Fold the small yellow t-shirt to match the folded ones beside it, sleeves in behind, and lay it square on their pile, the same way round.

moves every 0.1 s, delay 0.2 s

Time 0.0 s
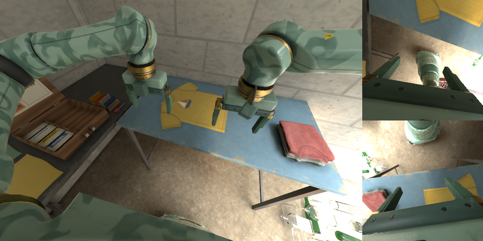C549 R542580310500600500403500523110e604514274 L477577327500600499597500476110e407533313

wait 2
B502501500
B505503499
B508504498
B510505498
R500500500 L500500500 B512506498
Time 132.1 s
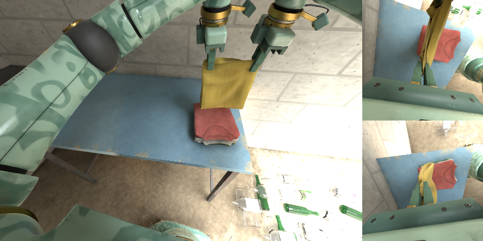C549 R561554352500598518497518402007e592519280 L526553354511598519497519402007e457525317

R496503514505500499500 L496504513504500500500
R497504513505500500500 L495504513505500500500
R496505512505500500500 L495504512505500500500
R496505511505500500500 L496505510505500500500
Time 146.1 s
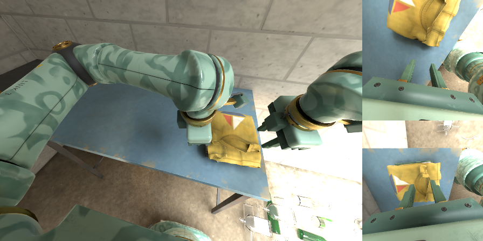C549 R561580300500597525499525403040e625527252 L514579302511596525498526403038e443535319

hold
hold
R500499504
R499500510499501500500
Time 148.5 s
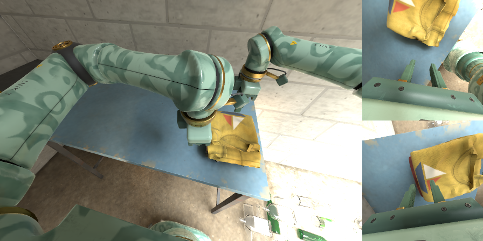C549 R556591343500600501483501401037e595532281 L514579302511596525498526403038e443534319

R499504502
hold
hold
hold
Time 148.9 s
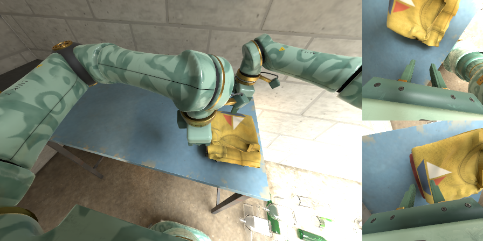C549 R556593344500600500483500401037e593533282 L514579302511596525498526403038e443534319

hold
hold
R499500500
hold
R499499500
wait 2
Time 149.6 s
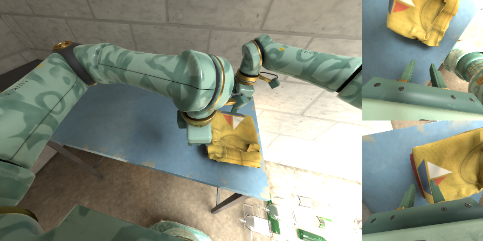C549 R556593344500600500483500401037e593533282 L514579302511596525498526403038e443535319

R500500499
R500502499
R500504499
R500505498
R500505498500501500500
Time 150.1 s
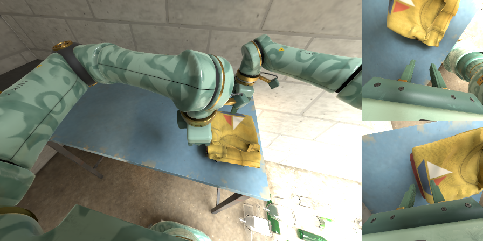C549 R556594344500600500484500401037e593534282 L514579302511596525498526403038e443534319

R500505498
R500505498
R500505499
R500505499
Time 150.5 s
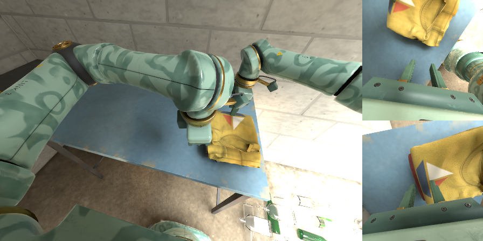C549 R556597343500600500483500402037e594535282 L514579302511596525498526403038e443534319

R500505499
R500505499
R500505499
R500505499
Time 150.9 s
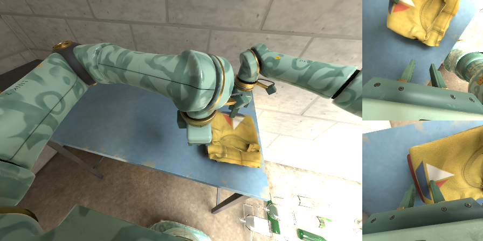C549 R556599343500600500483500402037e594536282 L514579302511596525498526403038e443534319

R500505499
R500505499
R500505500
R500505500
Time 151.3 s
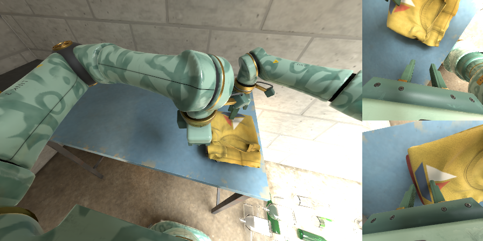C549 R556602343500600500483500402037e594538282 L514579302511596525498526403038e443534319

R499504500
R499504499
R500504499
R500499500
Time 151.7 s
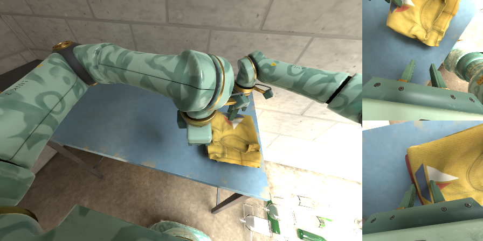C549 R556604343500600500483500402037e594539282 L514579302511596525498526403038e443535319

hold
hold
hold
hold
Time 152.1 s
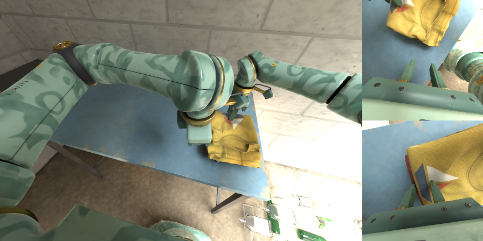C549 R556604343500600500483500401037e594539282 L514579302511596525498526403038e443535319

hold
hold
R500501500
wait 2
R500501499500500500493
hold
R500501500500500500490
R500501501500500500490
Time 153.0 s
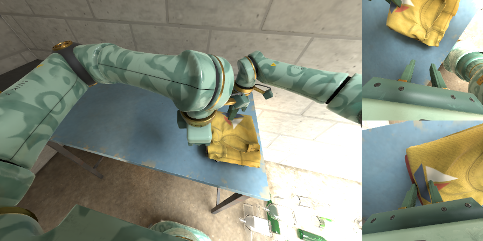C549 R556604343500600500483500401021e594539282 L514579302511596525498526403038e443535319

R500501500500500500492
R500502500
R500501500501500500495
R500501500
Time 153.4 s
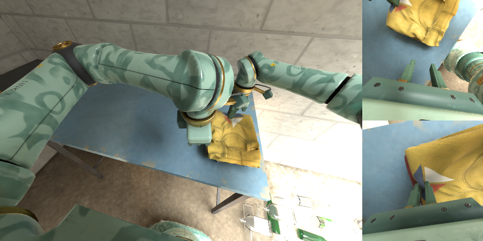C549 R556604343500600499483499401013e593539282 L514579302511596525498526403038e443535319

R500501500500500500495
hold
R500502500
hold
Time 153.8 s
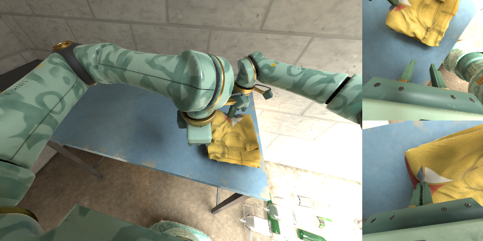C549 R556604343500600499483499401004e593539282 L514579302511596525498526403038e443535319

R500501500
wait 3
R500499500
R500499500501500499500
R501499501
R501498501
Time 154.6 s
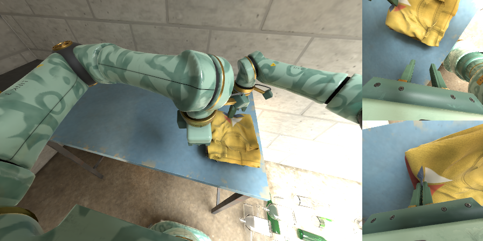C549 R556604343500600500483500401004e593539282 L514579302511596525498526403038e443535319

R500498502
R500498504
R501498505
R501499507
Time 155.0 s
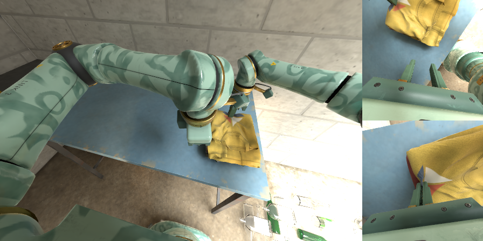C549 R556603344500600500483500401004e592539283 L514579302511596525498526403038e443534319

R501499508
R501500509
R502499510
R502499509
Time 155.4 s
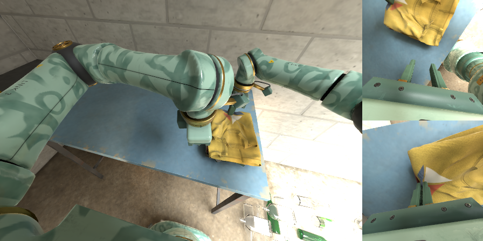C549 R557603347500600500483500401004e589539284 L514579302511596525498526403038e443534319

R501499508
R500500507
hold
hold
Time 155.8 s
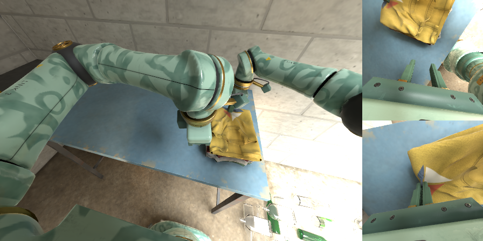C549 R557603351501600500483500401004e585539286 L514579302511596525498526403038e443534319

hold
hold
R500500501
R500500502
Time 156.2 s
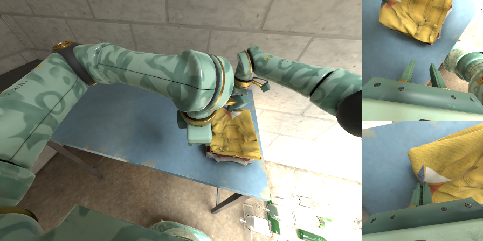C549 R557603352501600500483500401004e585539286 L514579302511596525498526403038e443535319

R499499503
R499499504500500501500
R499500503
R499500502500500500510
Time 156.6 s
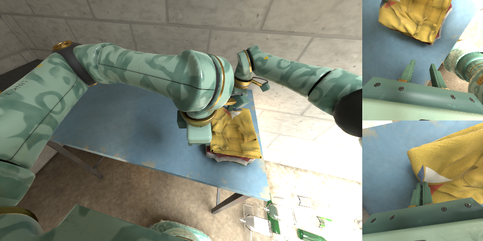C549 R557603353500600500483500401004e583539286 L514579302511596525498526403038e443535319

R500499501501500500506
R500499500501500500506
R500499500
hold
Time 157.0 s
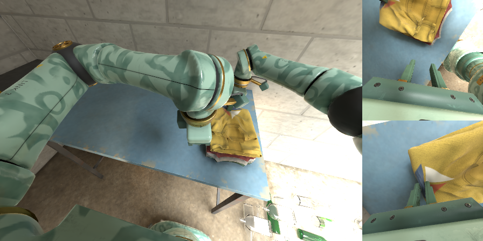C549 R557603354500600501483500401010e583539286 L514579302511596525498526403038e443534319

hold
R500499499500500500506
R500498499
R500497499500500500505
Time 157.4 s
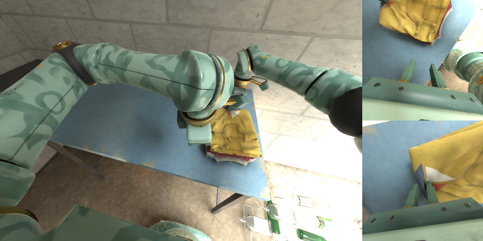C549 R557603354500600501483501401026e582539286 L514579302511596525498526403038e443534319

R500495499
R500492498500500500503
R500488498
R501485497
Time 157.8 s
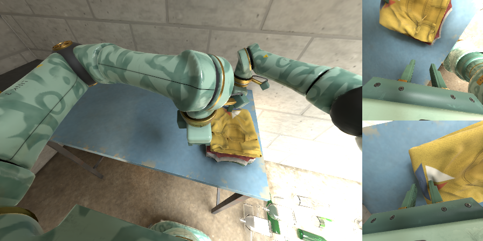C549 R557601354500600501483500401034e583538286 L514579302511596525498526403038e443534319

R502484495501500500500
R503485491503500499500
R505484486505500499500
R507483480505500499500
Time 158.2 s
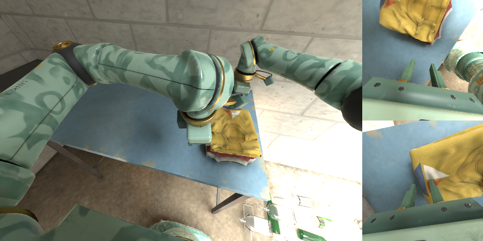C549 R558595352500600502483502401034e588534284 L514579302511596525498526403038e443535319

R508484476505500499500
R509487474505500499500
R508492474505500499500
R507496475505500499500
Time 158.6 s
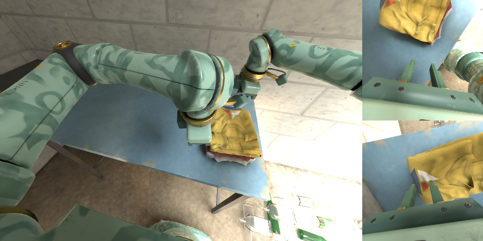C549 R561588344502599511483511402034e602530277 L514579302511596525498526403038e443535319

R507499476505500499500
R507500477505500499500
R506501477505500499500
R506501477505500499500
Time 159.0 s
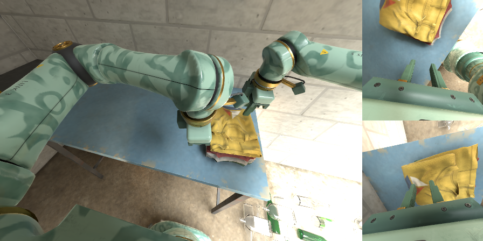C549 R564587333503598520483520403034e613530268 L514579302511596525498526403038e443535319

R505501478504500499500
R505501478504500499500
R505502479504500499500
R505503480504500499500
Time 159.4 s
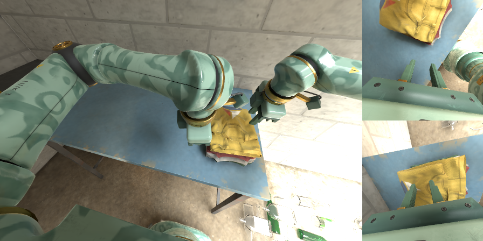C549 R566587323504596527484528405034e620531261 L514579302511596525498526403038e443535319

R504503481503500499500
R503502483503500500500
R502501489
hold
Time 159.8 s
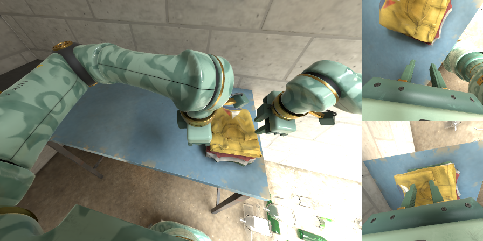C549 R568588314505594533484534407034e625532254 L514579302511596525498526403038e443535319

hold
R499500500
L500500500
L503501502501501500500
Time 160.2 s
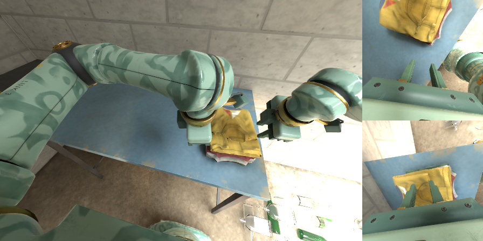C549 R568589313505594534484534407034e625532253 L514579302511596525498526403038e443535319

L506502506
L510504509501502500500
L512505510502503500500
L513505512502503500500
